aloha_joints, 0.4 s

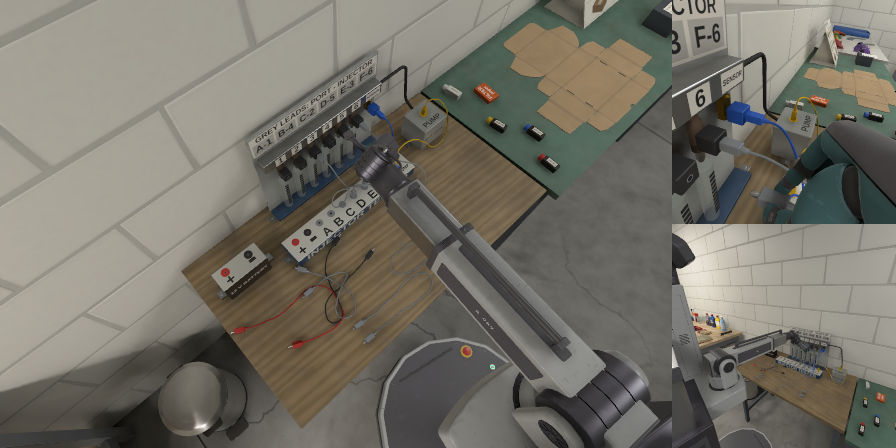R joints -5 88 126 -39 -61 106, 785 -30 1006, 49 10 -87, 20 -98 0, 0, tips 17 38 122, 16 61 122, 7 33 70, -8 29 64, -17 31 56. Torso joints 696. Base. Camera 240 375 1949, 38 -20 -90, -50 -87 -2
[-0.092, 1.533, 0.126, -0.687, -1.064, 1.841, 0.00, 0.017, 0.038, 0.122, 0.016, 0.061, 0.122, 0.007, 0.033, 0.070, -0.008, 0.029, 0.064, -0.017, 0.031, 0.056, 0.696, 0.000, 0.000, 0.000]

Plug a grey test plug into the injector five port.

[-0.107, 1.527, 0.168, -0.685, -1.062, 1.849, 0.00, 0.018, 0.052, 0.116, 0.017, 0.049, 0.119, 0.007, 0.033, 0.070, -0.008, 0.028, 0.063, -0.016, 0.031, 0.057, 0.696, 0.000, 0.000, 0.000]
